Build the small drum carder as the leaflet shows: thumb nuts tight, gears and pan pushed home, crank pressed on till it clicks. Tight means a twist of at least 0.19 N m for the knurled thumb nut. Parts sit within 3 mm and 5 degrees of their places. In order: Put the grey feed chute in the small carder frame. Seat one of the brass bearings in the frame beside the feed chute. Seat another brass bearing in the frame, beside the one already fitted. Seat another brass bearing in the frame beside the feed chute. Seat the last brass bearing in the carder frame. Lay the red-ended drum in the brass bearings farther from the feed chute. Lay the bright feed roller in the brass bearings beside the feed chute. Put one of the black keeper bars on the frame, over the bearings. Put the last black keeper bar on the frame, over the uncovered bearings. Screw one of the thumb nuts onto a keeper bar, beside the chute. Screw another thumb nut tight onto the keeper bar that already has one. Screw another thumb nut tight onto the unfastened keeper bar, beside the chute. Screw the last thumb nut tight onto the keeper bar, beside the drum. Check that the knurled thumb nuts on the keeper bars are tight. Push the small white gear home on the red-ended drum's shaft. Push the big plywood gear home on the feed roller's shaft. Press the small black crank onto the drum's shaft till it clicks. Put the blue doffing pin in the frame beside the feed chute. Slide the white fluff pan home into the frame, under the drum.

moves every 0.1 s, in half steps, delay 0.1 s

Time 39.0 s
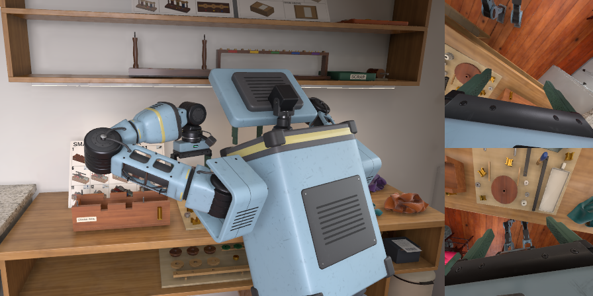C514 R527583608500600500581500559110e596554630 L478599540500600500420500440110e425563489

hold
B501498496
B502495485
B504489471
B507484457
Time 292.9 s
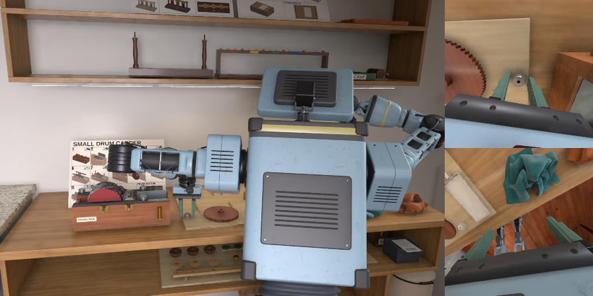C514 R624598614500600500600500491110e692562581 L468660607500600500400500501037e420586550

hold
hold
hold
L500476500500494500500
L494450501500484500500
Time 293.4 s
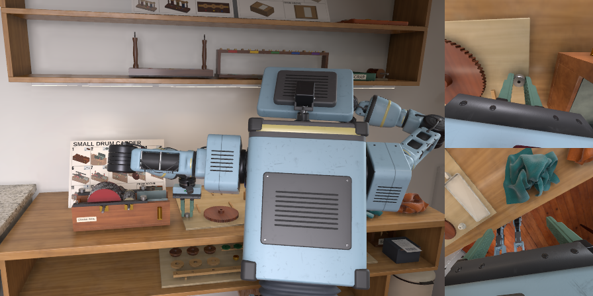C514 R624598614500600500600500491110e692562581 L468660607500600500400500500023e420586550

L480428501500466500500e499494471
L462418499498448500500
L443420500498438500500
L427430500500436500500
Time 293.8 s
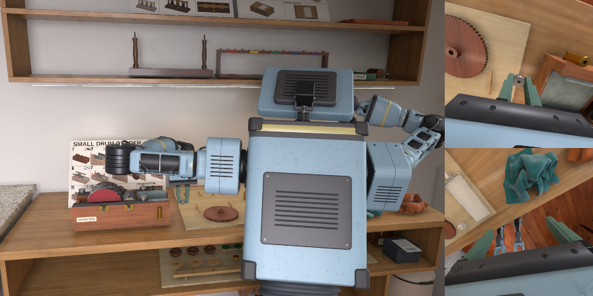C514 R624598614500600501600500491110e692562581 L464646607500600500403500476023e420584544

L417438498500434500500
L410444493500434502500
L406450490500436502500
L405454486500436502500e506498465
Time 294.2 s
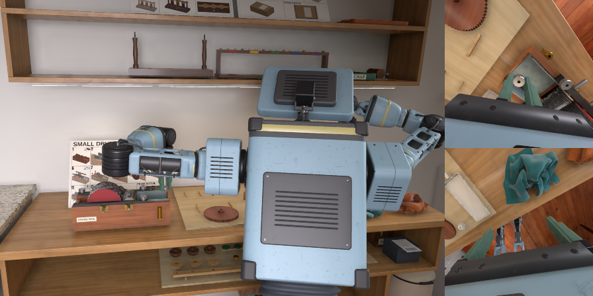C514 R624598614500600500600500491110e692562581 L444630605500600500431500428023e421581533

L410460480500436500500
L411462476500434500500
L412466471500434502500
L416470467500436502500e506494475
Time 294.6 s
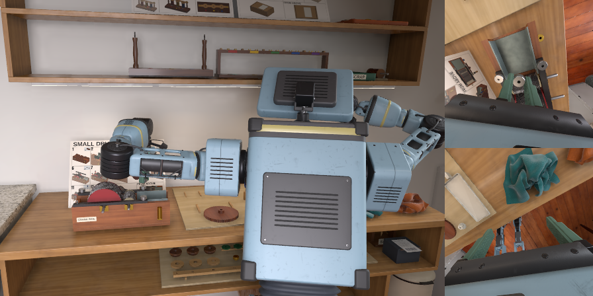C514 R624598614500600501600500491110e692562581 L424621600501600500474501403023e423580526

L419474462500436502500
L420478458500436500500e511474471
L421482454500436502500
L423486452500436502500
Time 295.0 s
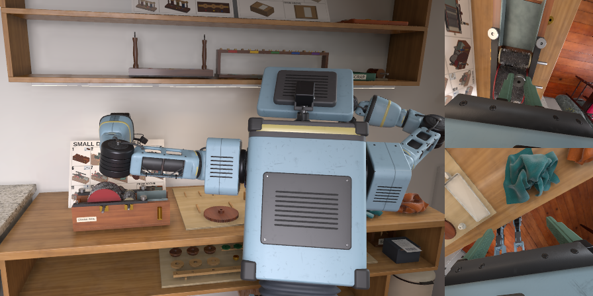C514 R624598614500600500600500491110e692562581 L406616591501600501523500403023e424577519

L423494452500436502500
L419502450500434500500
L417514453500434502500
L414526457500436502500
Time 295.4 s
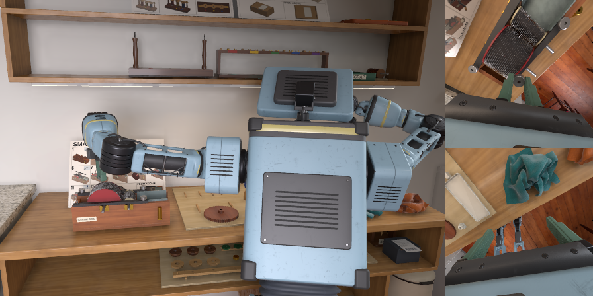C514 R624598614500600500600500491110e692562581 L391615582501600501562500422023e426574515

L419540466500440502500
L428550473500446502500e491518519
L452546486500458502500
L475538494500472502500
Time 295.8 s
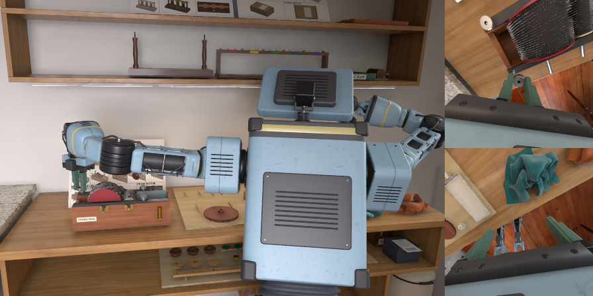C514 R624598614500600500600500491110e692562581 L372624574501600501592500461023e425575518

L492524499500486502500
L498512500
L500506500
hold
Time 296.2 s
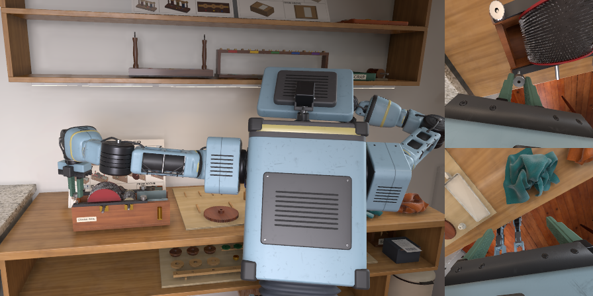C514 R624598614500600501600500491110e692562581 L370629573500600501596500471023e425576519

L502502502
hold
hold
L500500500
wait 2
L500502500
L500506502
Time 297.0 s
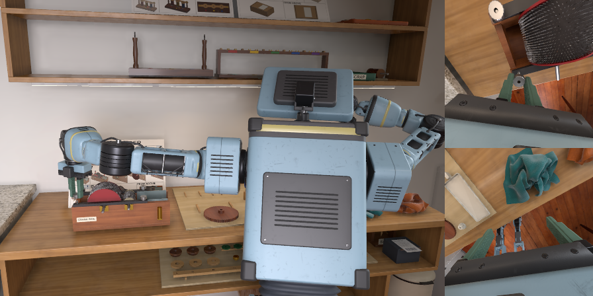C514 R624598614500600500600500491110e692562581 L370629573500600501595500470023e425577519

L500510502
L500512502
L500510500
L500510500
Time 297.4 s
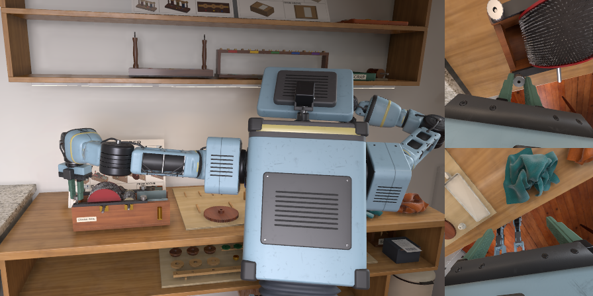C514 R624598614500600500600500491110e692562581 L370632574500600501595500470023e425577519

L500510500
L500512500
L500512500
L500510500
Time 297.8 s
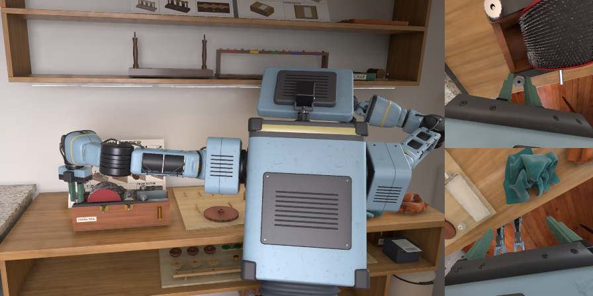C514 R624598614500600500600500491110e692562581 L370634574500600501595500470023e425577519

L500500500
hold
hold
hold
hold
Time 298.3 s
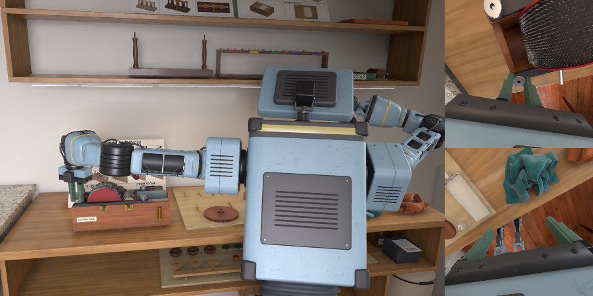C514 R624598614500600500600500491110e692562581 L370634574500600501595500470023e425577519

hold
L500500500500546500500
L500500500500592500500
L502500500500608500500
L502500500498608500500
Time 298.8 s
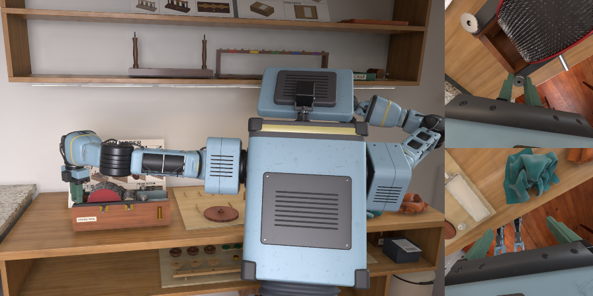C514 R624598614500600500600500491110e692562581 L370634574500600501573501432023e425578519

L502500500498610500500e498510502
L502500498498610500500
L502500498498610500500
L500500498498610500500
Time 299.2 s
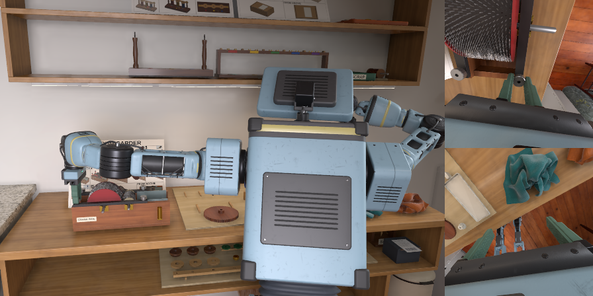C514 R624598614500600500600500491110e692562581 L370634574500600501500501400023e424579519

L500500498498610500500
L500500498496608499500e500506502
L500500498496610499500
L500500498498610500500
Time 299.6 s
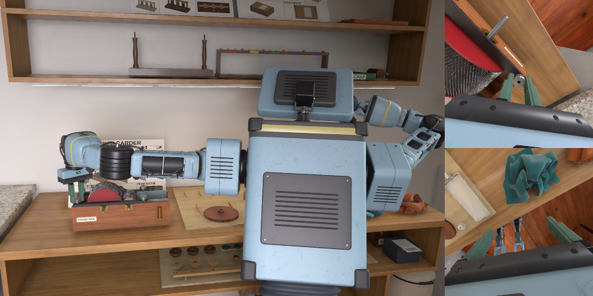C514 R624598614500600500600500491110e692562581 L370634574500600501426501433023e424580519

L500500498498610500500
L498498498498610502500e500506498
L498498498498610502500
L498498498498608502500
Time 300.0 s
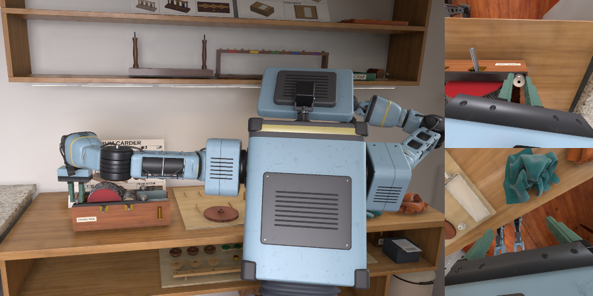C514 R624598614500600500600500491110e692562581 L370634574500600501400500510023e424580519

L498498498498608502500
L498498498498610500500e500506500
L498498498498610500500
L498498500500610502500
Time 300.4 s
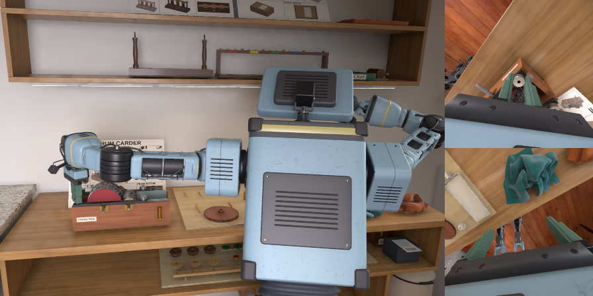C514 R624598614500600500600500491110e692562581 L370634574500600501440499580023e424581519

L498498500500608502500
L498498500498600502500
L498498500500564502500
L498498500500524500500
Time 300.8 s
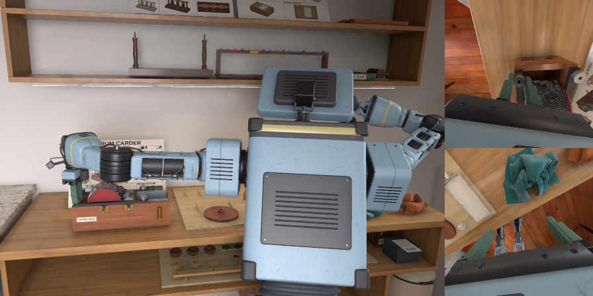C514 R624598614500600500600500491110e692562581 L370634573500600501512499599023e424581519

hold
hold
L498498500500498502515
L498498500500498502508
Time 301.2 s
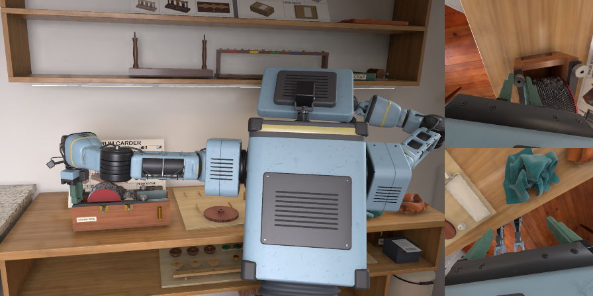C514 R624598614500600500600500491110e692562581 L370634573500600501517499599023e424581519

hold
hold
L500500502500492500500e500508500
L500500502500456500500
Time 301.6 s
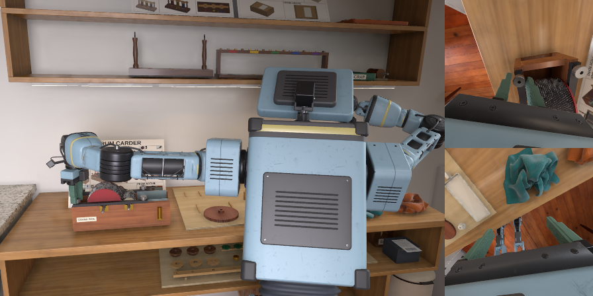C514 R624598614500600500600500491110e692562581 L370634573499600501515499599031e424581518

L500502500500418500500
L500502498500400500500
L500500498502396500500
L500498500502396500500e500502500
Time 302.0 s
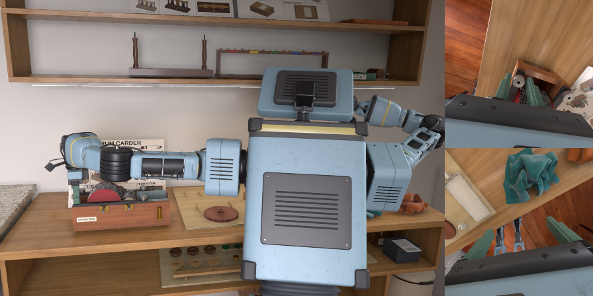C514 R624598614500600500600500491110e692562581 L370634573499600500456499590031e424581519

L500500500502396498500
L500500502502396498500
L500500500500396500500
L500500500500396500500
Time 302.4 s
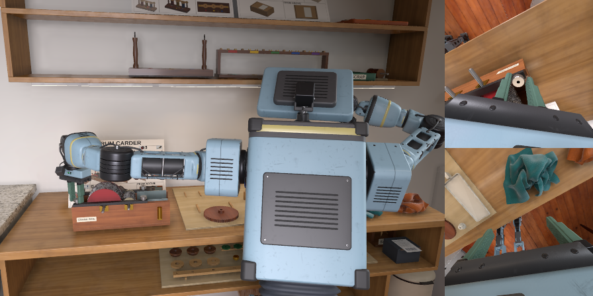C514 R624598614500600500600500491110e692562581 L370634573500600501409500541031e424581519

L500500500500396500500e500502500
L500500500500396500500
L500500500502396500500
L500500500502396500500
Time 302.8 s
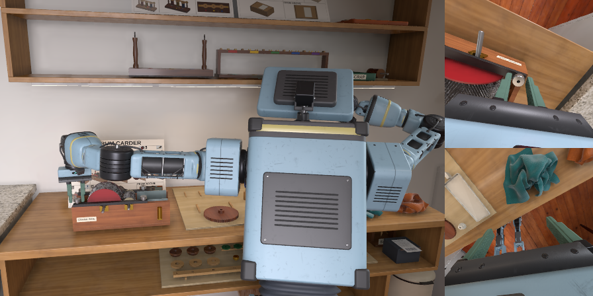C514 R624598614500600501600500491110e692562581 L370634574500600501407500464031e424580519

L502500500502396500500
L502500500500396498500
L500500500500396498500e500502502
L500500500502398500500
